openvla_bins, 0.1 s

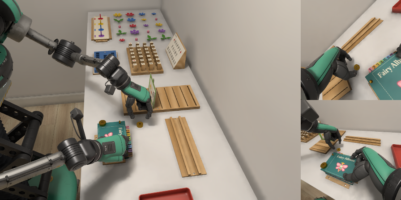R -122 138 883, -16 17 97, 98 -12 18, 38, tips 18 11 124, 16 83 125, 6 44 73, -10 40 65, -22 39 58. L -40 57 1003, -2 81 59, -100 -3 0, 23, tips 15 -22 125, 15 -76 126, 6 -44 73, -10 -40 64, -21 -39 58. Base. Camera 719, 2 -78 -62

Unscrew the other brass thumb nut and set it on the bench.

128 128 128 128 128 128 101 128 128 128 128 128 128 128 128 128 128 128 128 128 128 128 117 125 122 107 129 132 53 128 128 128 128 128 128 128 128 128 128 128 128 128 128 128 128 128 128
